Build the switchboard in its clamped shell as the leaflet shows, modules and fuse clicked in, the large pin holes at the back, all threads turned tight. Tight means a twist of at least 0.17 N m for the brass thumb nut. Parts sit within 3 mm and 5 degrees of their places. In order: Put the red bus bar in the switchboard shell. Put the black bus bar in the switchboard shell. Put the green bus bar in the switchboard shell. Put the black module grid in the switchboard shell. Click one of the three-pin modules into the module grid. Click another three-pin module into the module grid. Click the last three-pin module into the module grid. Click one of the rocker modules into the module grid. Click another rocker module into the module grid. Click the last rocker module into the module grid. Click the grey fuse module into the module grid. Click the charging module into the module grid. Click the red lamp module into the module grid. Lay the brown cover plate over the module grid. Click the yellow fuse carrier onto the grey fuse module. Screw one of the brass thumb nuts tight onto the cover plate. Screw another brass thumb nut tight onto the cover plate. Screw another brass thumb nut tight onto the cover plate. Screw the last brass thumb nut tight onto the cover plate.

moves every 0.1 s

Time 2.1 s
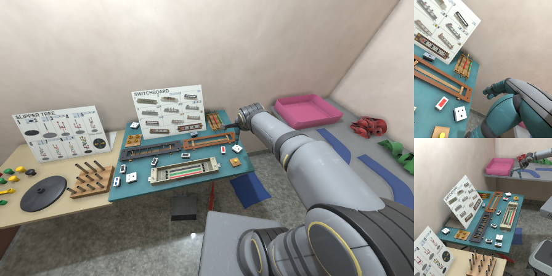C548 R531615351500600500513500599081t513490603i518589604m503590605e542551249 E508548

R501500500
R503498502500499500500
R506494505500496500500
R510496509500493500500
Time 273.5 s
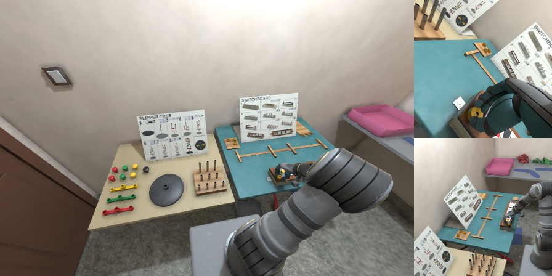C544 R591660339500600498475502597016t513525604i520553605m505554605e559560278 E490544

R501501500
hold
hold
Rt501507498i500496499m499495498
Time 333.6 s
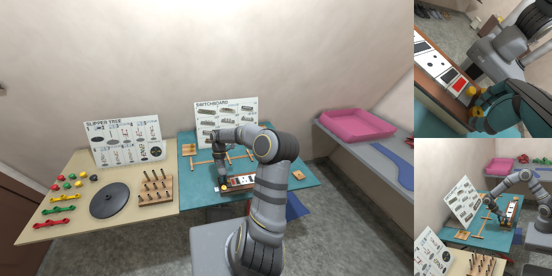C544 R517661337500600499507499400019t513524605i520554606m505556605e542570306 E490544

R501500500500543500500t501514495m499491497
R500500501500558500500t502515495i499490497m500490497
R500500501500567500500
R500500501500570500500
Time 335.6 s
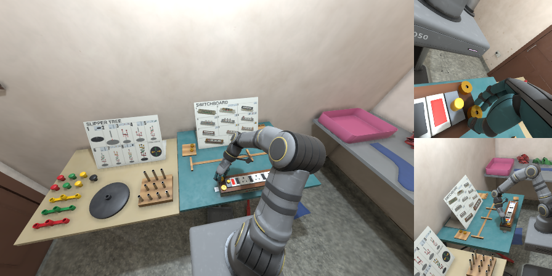C544 R516661336500600500431500428023t514521604i522556606m506557606e548565298 E490544

R501500501499432500500t498503500i498494499m500495499
R500500501499443500500t499505500i498492499
R500501501500457500500t499505500i499494500m500497500
R501501501500474500500t500505500i499500499m500501499
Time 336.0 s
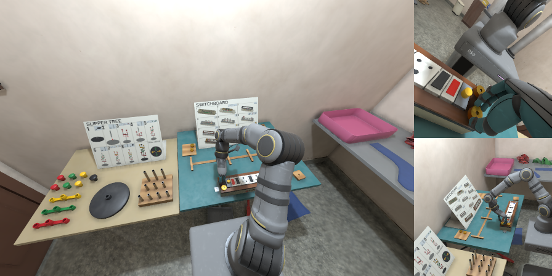C544 R517661336500600499493499400019t513524605i521554606m506556606e544570306 E490544

R501501501500489500500t500503500i499496499m500497499
R500501501500506499500t500508498i499492498m499493498
R500500500500520499500t501514495i498489497m499489497
R500500500500540499500t501515495i498489497
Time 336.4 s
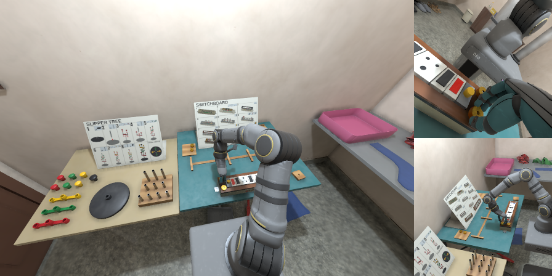C544 R517661337500600499495499400017t513525605i521553606m505555606e543570306 E490544

R500500501500556500500
R500500501500566500500
R500500501500570500500
R500500502500572500500t500514495
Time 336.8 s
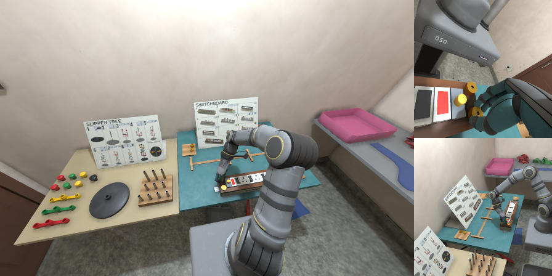C544 R516661336500600499433500426016t514525604i520553606m505555606e548566299 E490544

R500500502500570500500
R501500502500559500500
R501501502500544500500
R501501503500526500500
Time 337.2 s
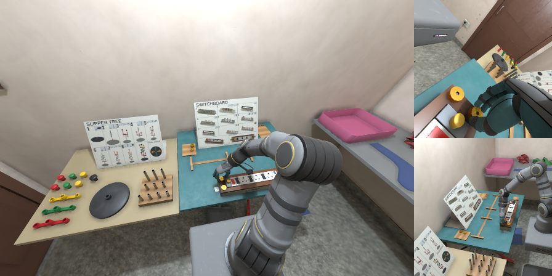C544 R516661336500600499401500488016t514525604i520552606m505554606e547559288 E490544

R501500503500511500500t499511497i499493498m500494498
R501499502500495500500t500504499i500498499m500498499
R501499502500481500500t500499500i500501500m500501500
R501499502500462500500t500499500m500501500
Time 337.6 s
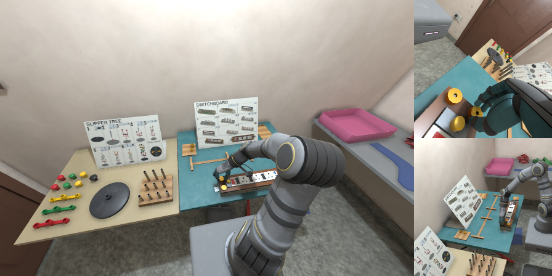C544 R517661336500600499401500490018t515524604i521554606m505555606e547559287 E490544

R500499502500445500500t499498500i499501500m500502500
R501500501500434500500t499498500i499502500m500502500e500521537
R501500501500430500500t499496500i500503500m500504500
R501500501500430500500t500497500i500503499
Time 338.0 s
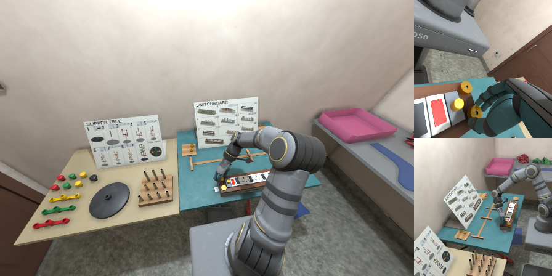C544 R517661336500600500431500428023t514522604i520557606m505557606e547565298 E490544

R500500501500432500500t499503500i500494499m500496499
R500501500499443500500t499505500i500493499m500494499
R500501500499458500500i500494500
R501501501500476500500t499504500i499501500m500501500
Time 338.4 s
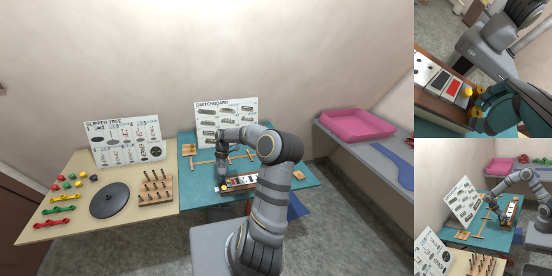C544 R517661336500600499493499400019t513524604i521554606m505555605e543570305 E490544

R501501501500491500500t500503499i499497499m500498499
R501501501500506500500t500509498i499493498m500495498
R500501500500519500500t501513496i499489497m500491497
R500500500500538499500i499491497
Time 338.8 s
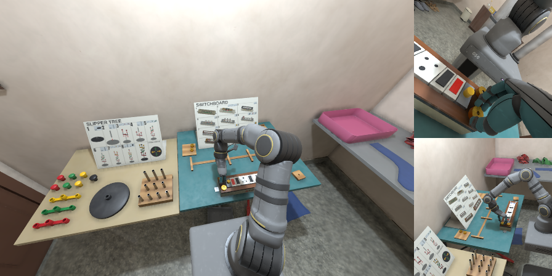C544 R517661336500600499494499400017t512525604i521553605m505556605e543570306 E490544

R500500501500555499500t502514496m500491497
R500500501500566500500
R500500501500570500500
R500500501500571500500
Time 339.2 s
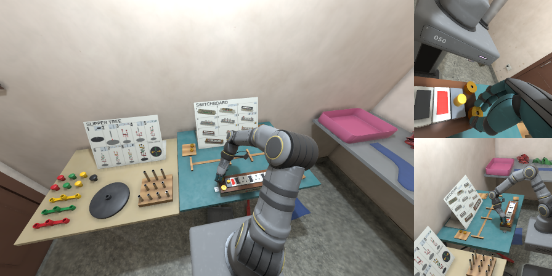C544 R516661336500600499431500427017t513525604i521553605m506555605e547566299 E490544

R500500502500569500500
R501500502500557500500
R501500502500542500500
R501501502500524500500
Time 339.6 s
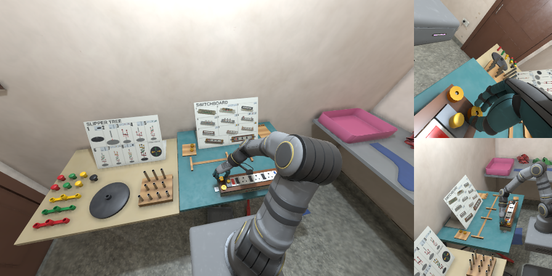C544 R516661337500600499401500489017t514525604i521553605m506555605e546559288 E490544

R501501502500511500500
hold
hold
hold
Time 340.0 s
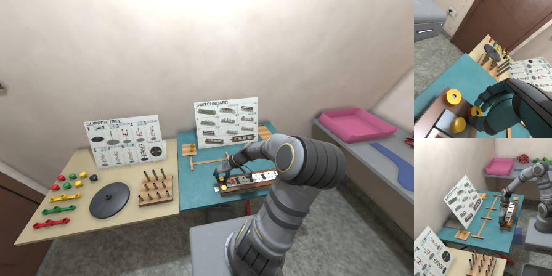C544 R517661337500600499400500500017t514525604i521553605m506555605e546558286 E490544

hold
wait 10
R501500501500488500500t500511497i498494499m499494498
R501499501500476500500t500504499i499498499m500498499
R500499502500457501500t500499500i500501500m500501500
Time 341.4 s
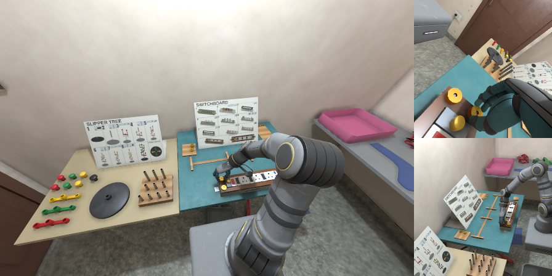C544 R517661336500600499401500489017t515525604i521554606m505555605e546559288 E490544

R500500501500442501500t499498500
R500500501500432500500t499498500i500501500m500502500
R501501501500428500500t499497500i500502500m500503500
R501500501500428500500t499497500i500503500m500503500
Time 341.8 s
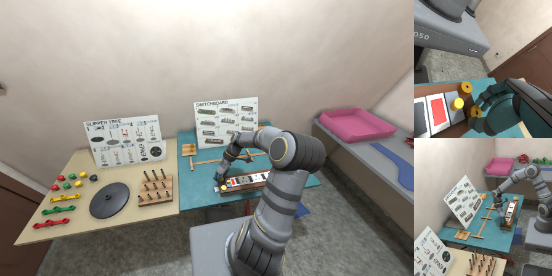C544 R516661336500600500432500427022t514523604i521556606m505557605e548566298 E490544

R501501501500430500500i500503500
R500502501500440500500
R500504501499454499500t499504500i499496500m500497500
R501503501499472499500t499506500i499494500m500495500
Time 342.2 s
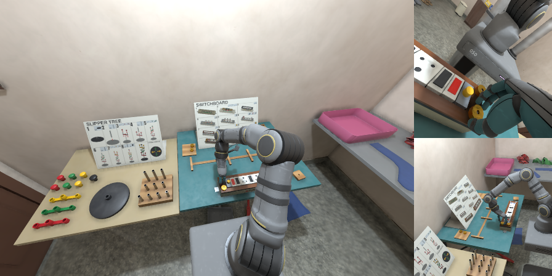C544 R516661337499600500496500400025t514521605i521558606m505558605e544570306 E490544

R501502500500486499500i499494500
Rt500505500i499499500m500501500
Rt500505499i499496499m500497499
Rt501516495i499491497m500492497
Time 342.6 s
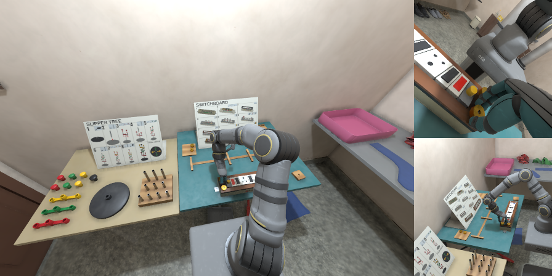C544 R517662337500600500509500400019t513525605i520555606m505557605e542571307 E490544

Rt502523490i498486495m499487494
Rt502518493i498489496m499490496
R500499500499501500500t502519493i498489497m499489496
R500499500500508500500
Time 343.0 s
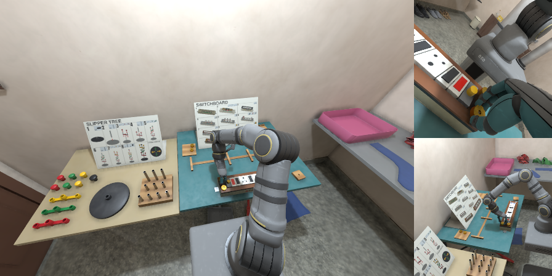C544 R517662337500600499508499400016t513526604i520554605m505556605e542571307 E490544

R500499500500517500500
R500499500500529500500
R500499500500539500500
R500499500500545500500
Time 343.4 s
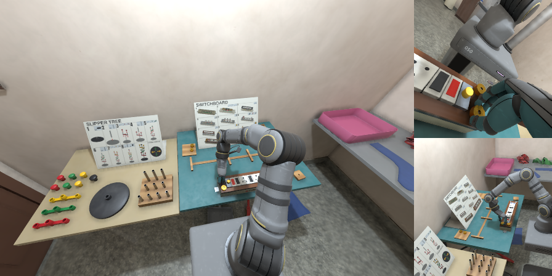C544 R517662336500600499473499404016t513526604i520553606m505555605e545570305 E490544

R500499501500547500500
R500499501500548500500t501521492i498489496m500489496
R500500501500547500500i498488496
R500499501500540500500t501524490i498487495m500488495
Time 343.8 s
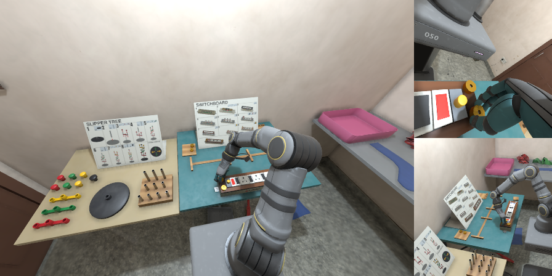C544 R517662336500600499426500432016t513526604i520553606m505555605e548566299 E490544

R500499501500531500500t501525489i498486495m500487494
R500499502500519500500t502527488m500486494
Ri497486495
hold
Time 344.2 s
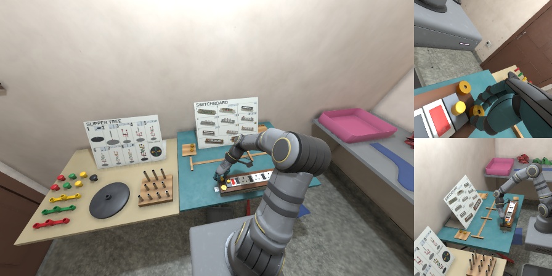C544 R517662337500600499413500450016t513526604i522553605m506555605e549564295 E490544

hold
Rt502521492i497489496m499489495
Rt500507498i499496499m499496499
Rt500499500i500501500m500501500
Rt500499500i500501500m500501500
R500500501t500498500i500502500m500502500
Rt500498500i500502500m500502500
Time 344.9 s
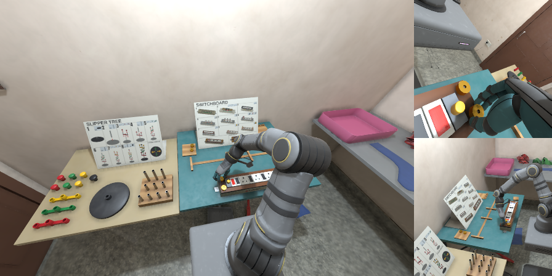C544 R517662337500600499413500451021t513524604i522556606m506558606e549564295 E490544

Rt500495500i499505500m500504500
Ri499504499m500503500
Rt500497500i498503499m500500499
Ri499500500
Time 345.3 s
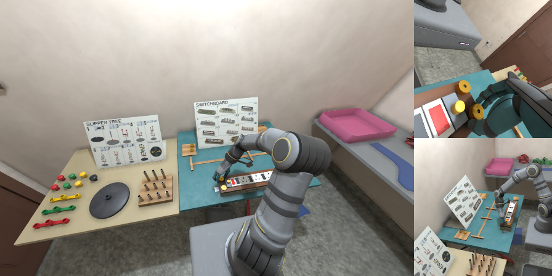C544 R517662337500600499413500450028t513520604i521560605m506560605e549564295 E490544

R500500500500499500500m499498500
R500500500500492500500
R500500500500481500500
R500499500500463501500
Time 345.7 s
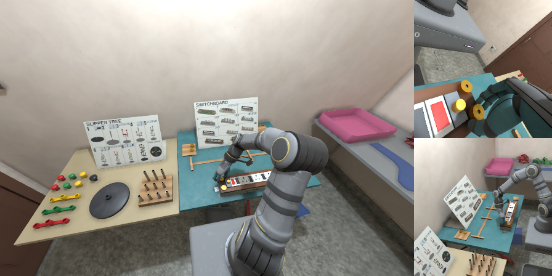C544 R517662337500600499421500439027t513520604i521559606m505559605e549565296 E490544

R500499501500446501500
R500500501500435500500
R500500501500433500500
R500500501500444500500
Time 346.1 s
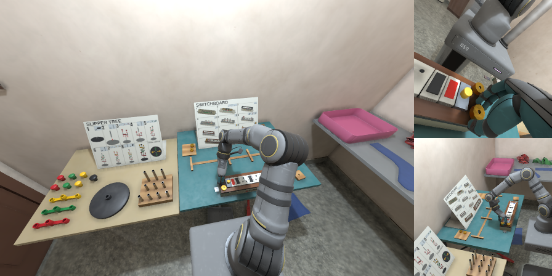C544 R517662336499600499481499402027t513520604i521559606m505559605e546570304 E490544

R500499500500460500500
R500500500500477499500
hold
hold
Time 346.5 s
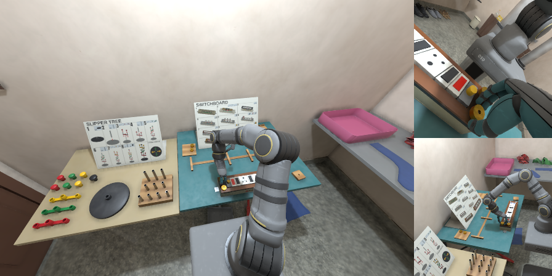C544 R517662336500600499509499400027t513520604i521559606m505559605e543571307 E490544

Rt500502500i499496500m500497500
R501499500t500505500i499494500m500495500
Ri500493500m500495500
Rt500504500i500493500m500494500
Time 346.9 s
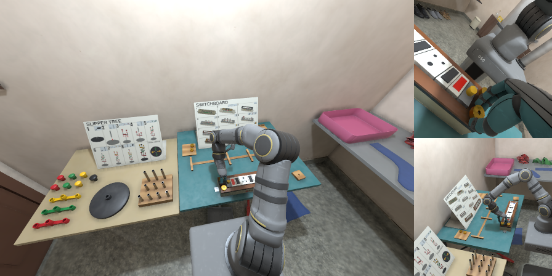C544 R517662336500600499509499400020t513523605i520555606m505556606e543571307 E490544

Rt500501500i500498499m500498499
Rt501511497i499494497m500494497
Rt502521493i498489496m500490495
Rt503527489i498485495m500486494
R500499501500501500500
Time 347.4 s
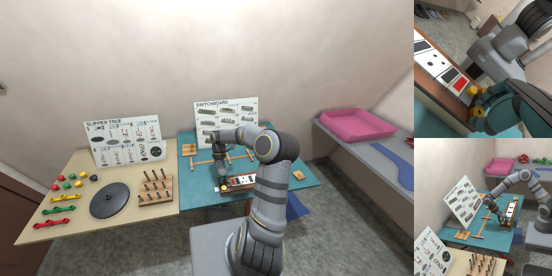C544 R517662336500600499509499400016t514525604i520553605m505554605e543571307 E490544

R500499501500508500500t502526489i497485495m499486494
R500499501500517500500
R501499501500529500500m499485493
R500500500500538500500
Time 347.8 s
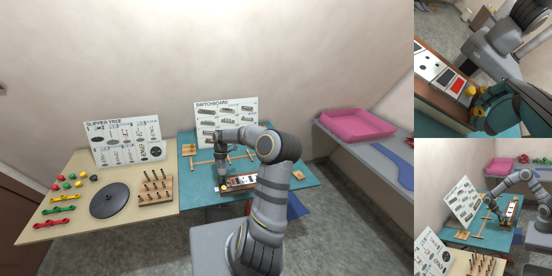C544 R517662336501600499492499400016t513526604i520553606m505555605e544571306 E490544

R500500501500545500500
R500499501500548500500e508488483
R499499501501549500500
R499499502501548500500
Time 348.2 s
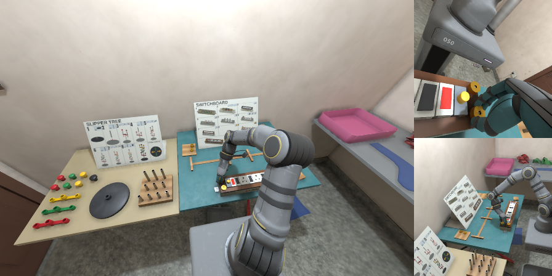C544 R517662336500600499442499418016t511526604i520552605m507555605e547567301 E490544

R499499502500541500500t506525489
R499500502500532500500
R499500503500520500500t508526489m497484493
hold
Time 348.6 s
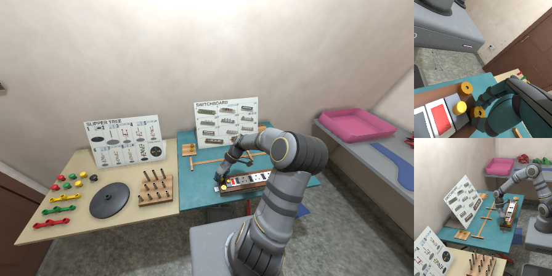C544 R517662336500600499415500447015t509526604i520551605m507555605e548564296 E490544

hold
Rt509526489
hold
hold
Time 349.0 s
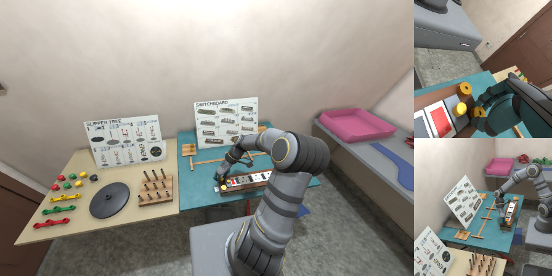C544 R517662336500600499414499450015t511526604i520551605m505555605e548564296 E490544

Rt504514496i499493498m500492497
Rt499500500i500499500m500499500
Rt499499500i500501500m500501500
Rt499498500i499502500m500501500
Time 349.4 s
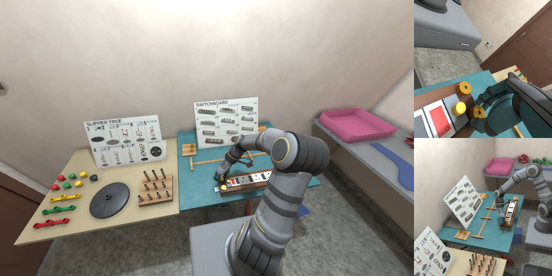C544 R517662336500600499413500450019t511524604i521554606m505557606e548564295 E490544

R500500502i499502499m500502499
Rt499498499i499501499m500502499
Rt501496500i499505499m500504500
Rm500503500
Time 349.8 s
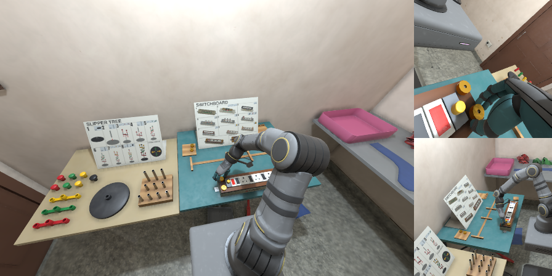C544 R517662337500600499413500450026t511521604i520558605m505560605e548564295 E490544

Rt502497501i499504500m500501500
Ri499501500m500499500
R500500500500496500500t501500500i500499500
R500500500500488500500
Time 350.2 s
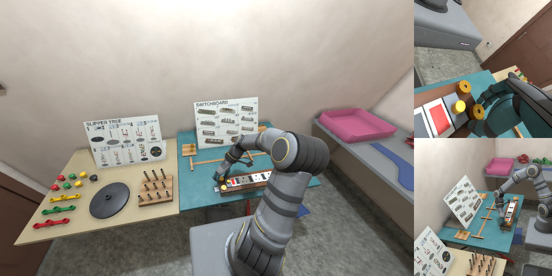C544 R517662337500600499415500448028t512519604i520560605m505560605e548564295 E490544

R500499500500475500500
R500499501500459501500
R500500500500447501500
R500500501500441500500
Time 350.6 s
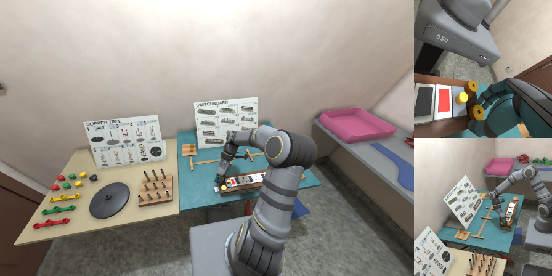C544 R517662336499600499448499414027t512520604i520559605m505560605e547567301 E490544

R500500501500445500500
R500500501500457500500
R500500500500472500500
hold
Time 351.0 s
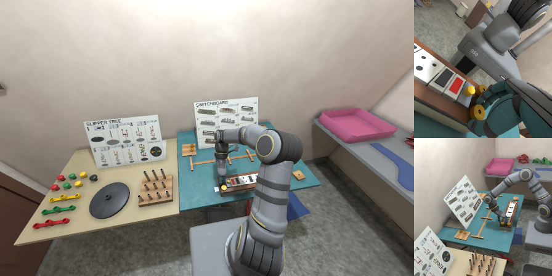C544 R517662337500600499494499400027t512520604i520559605m505560605e544571306 E490544

hold
hold
Rt501504500i500496500m500495500
hold
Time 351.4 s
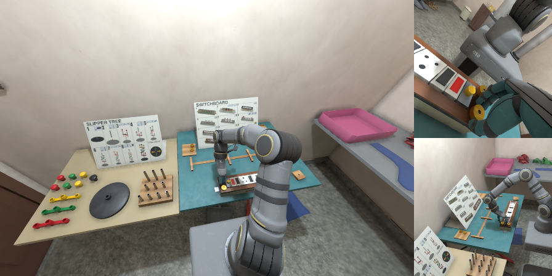C544 R517662336500600499496499400024t512521604i520557605m505558605e543571306 E490544

Ri500496500m500495500
Rt500503500i500496500m500499499
R501499501500499500500t500503500i500495500
Rt500504499i500498499m500496498
Rt501513496i499494498m500491497
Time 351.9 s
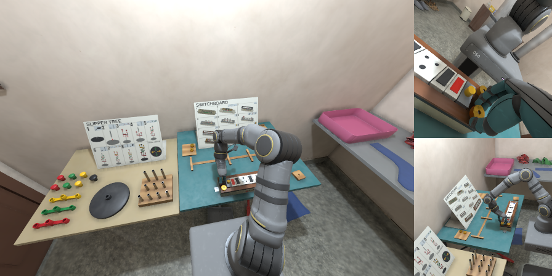C544 R517662337500600499497499400020t513524604i520555606m505556605e543571306 E490544

Rt502518494i498492497m500488496
R500500500500505500500
R500500500500513500500i498491497
R500500500500524500500t501517494m499489496
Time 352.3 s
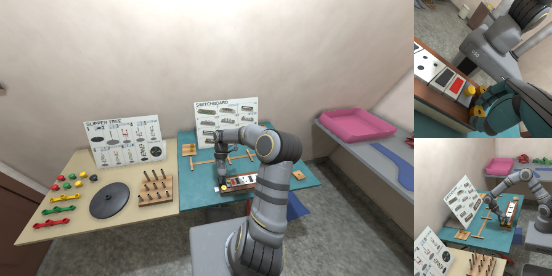C544 R517662336500600499491499400017t513525604i520554605m506555605e544570306 E490544

R500500501500536500500t502518493i499491497m499488496
R500499501500544500500t503521492i499490497m499487495
R499499501500549500500t506524491i498489497m499485494
R499500501500546500500t508524490m498483493
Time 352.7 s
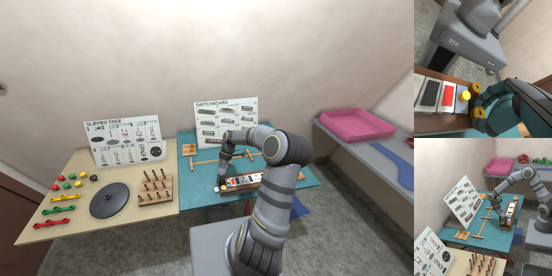C544 R517662336500600499448499414016t508526603i521551605m507556606e547568302 E490544

R499500502500539500500t510525490
R499499502500528500500t512524490i497490496
hold
hold
